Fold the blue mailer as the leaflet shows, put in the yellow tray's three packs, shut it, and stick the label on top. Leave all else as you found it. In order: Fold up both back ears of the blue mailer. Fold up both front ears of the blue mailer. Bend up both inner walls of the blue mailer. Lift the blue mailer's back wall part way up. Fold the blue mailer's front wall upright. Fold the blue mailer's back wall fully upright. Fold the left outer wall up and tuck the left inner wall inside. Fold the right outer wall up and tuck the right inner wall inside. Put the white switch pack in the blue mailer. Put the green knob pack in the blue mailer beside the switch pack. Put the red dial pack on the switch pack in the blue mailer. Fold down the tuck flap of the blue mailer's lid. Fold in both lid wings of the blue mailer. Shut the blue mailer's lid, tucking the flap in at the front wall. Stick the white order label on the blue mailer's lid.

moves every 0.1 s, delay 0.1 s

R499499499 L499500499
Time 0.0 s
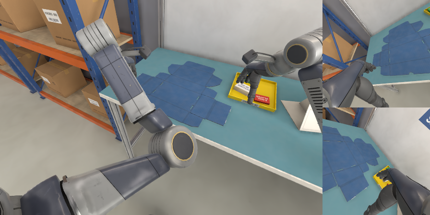C547 R576585352500600500508500600096t515488623i521606624m504606625r487607622l472604602e611582277 L468584361500600500492500400096t515512623i521394624m504394625r487393622l472396602e504578290 E505546

E491497
E468491
E436481
E404471
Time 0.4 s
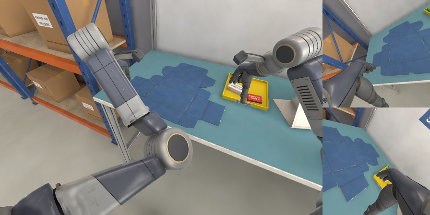C545 R561585360500600500496500600096t515488623i521606624m504606625r487607622l472604602e605582289 L453585356500600500504500400096t515512623i521394624m504394625r487393622l472396602e497578289 E498544

E379464
E365460
L499499498 E365459
E378463
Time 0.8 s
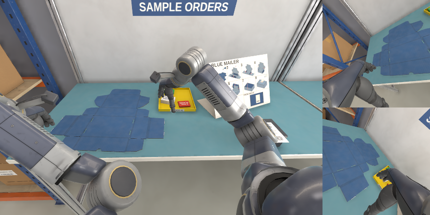C535 R482589371500600500444500583096t515488623i521606624m504606625r487607622l472604602e556586334 L393589311500600500556500417096t515512623i521394624m504394625r487393622l472396602e465582278 E466535

E403471
E437481
hold
hold
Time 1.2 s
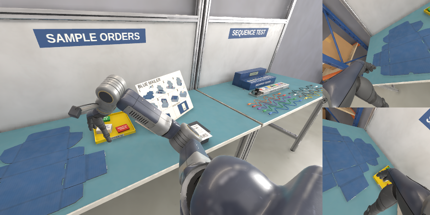C529 R435591357500600500419500559096t515488623i521606624m504606625r487607622l472604602e517589347 L371591270500600500581500441096t515512623i521394624m504394625r487393622l472396602e450585263 E446529

hold
hold
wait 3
R500496498 L500497499
R500490498e499491500 L500490499e499491500
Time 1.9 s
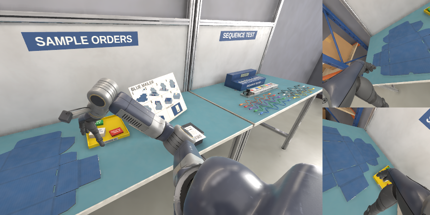C529 R433592356500600500418500558096t515488623i521606624m504606625r487607622l472604602e515588347 L370591268500600500582500442096t515512623i521394624m504394625r487393622l472396602e449584262 E446529

R501482498e500483500 L500482498e500483500
R501476498e499478500 L501477498e499478500
R501474498e498477501 L501475498e498477500
R500477499e498479500 L500477498e498479500
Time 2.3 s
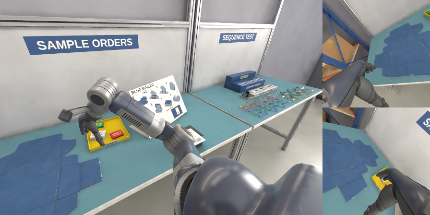C529 R433590355500600500418500558096t515488623i521606624m504606625r487607622l472604602e515586347 L370590268500600500582500442096t515512623i521394624m504394625r487393622l472396602e449582262 E446529

R500479499e499479500 L500479499e499479500
R500480498e499480500 L500480499e500480500
R500480498e499481500 L501480498e499481500
R500481498e499482500 L501482498e499482500
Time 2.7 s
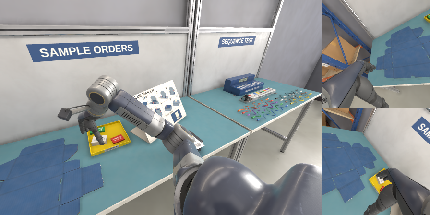C529 R433590356500600500419500558096t515488623i521606624m504606625r487607622l472604602e515586347 L370589268500600500582500442096t515512623i521394624m504394625r487393622l472396602e449582262 E446529

R501484498e500484499 L500485498e500484499
R501491498e502489498 L500491498e501489499
R500497499
hold
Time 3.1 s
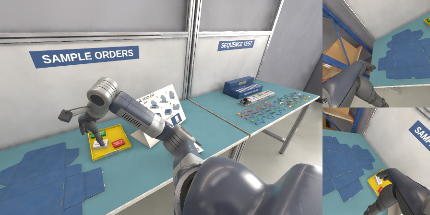C529 R433592355500600500418500558096t515488623i521606624m504606625r487607622l472604602e515589347 L370592268500600500581500442096t515512623i521394624m504394625r487393622l472396602e450585262 E446529

hold
hold
hold
B501503497
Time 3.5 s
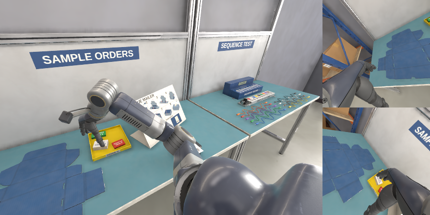C529 R433592356500600500418500558096t515488623i521606624m504606625r487607622l472604602e515589347 L370592268500600500581500442096t515512623i521394624m504394625r487393622l472396602e450585262 E446529

B505510490
B510520480
B516530471
B520539463
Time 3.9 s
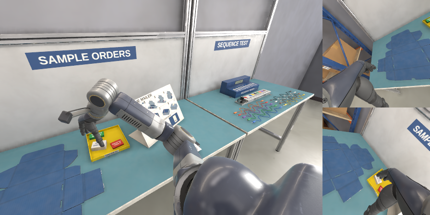C529 R432592355500600500419500558096t515488623i521606624m504606625r487607622l472604602e513589345 L369591267500600500582500442096t515512623i521394624m504394625r487393622l472396602e446585261 E446529

B524546456
B527551450
B530554446
B531556444
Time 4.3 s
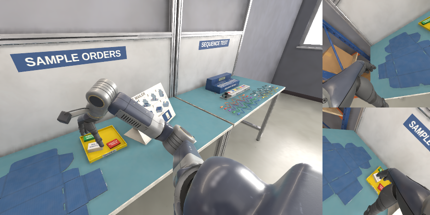C529 R432592356500600500418500558096t515488623i521606624m504606625r487607622l472604602e514589345 L370591268500600500582500442096t515512623i521394624m504394625r487393622l472396602e447585262 E446529

B531556444
B530554446
B528551449
B525547454
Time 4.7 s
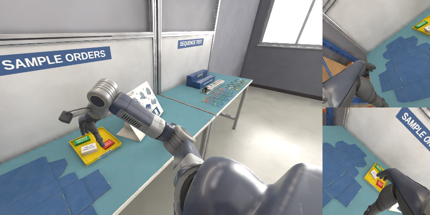C529 R433592356500600500418500558096t515488623i521606624m504606625r487607622l472604602e515589346 L370592268500600500582500442096t515512623i521394624m504394625r487393622l472396602e448585262 E446529

B521540460
B517532468
B512523477
B507514486
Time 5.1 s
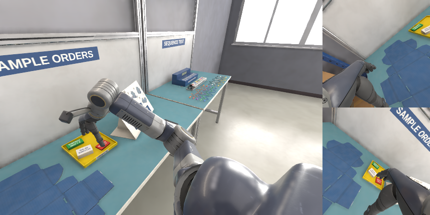C529 R433592356500600500418500558096t515488623i521606624m504606625r487607622l472604602e517589347 L371592268500600500581500442096t515512623i521394624m504394625r487393622l472396602e450585263 E446529

hold
hold
hold
hold
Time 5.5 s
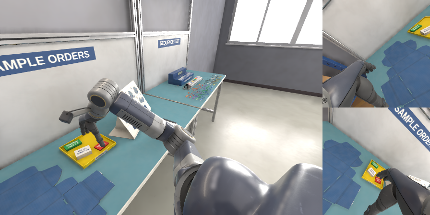C529 R433592356500600500418500558096t515488623i521606624m504606625r487607622l472604602e516589347 L370591268500600500581500442096t515512623i521394624m504394625r487393622l472396602e450585262 E446529

hold
hold
L499500498
hold
